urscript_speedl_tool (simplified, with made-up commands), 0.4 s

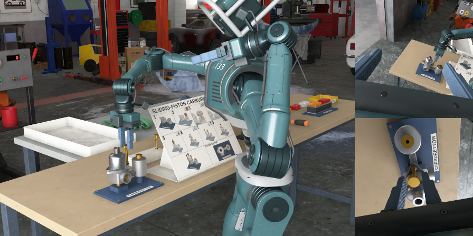R -193 492 1610, 0 100 0, 75 0 -66, 29. L 73 147 1244, -86 29 42, 46 7 89, 110. Base. Camera 659, -1 24 97, 100 2 0

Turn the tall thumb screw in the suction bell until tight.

right: speedl(in_tool([0.000, 0.000, 0.000, 0.00, 0.00, -0.01]), a=5)
right: rq_move(255)
left: speedl(in_tool([0.000, 0.000, 0.000, 0.00, 0.00, 0.00]), a=5)
left: rq_move(0)
set_base([0.000, 0.000, 0.000])
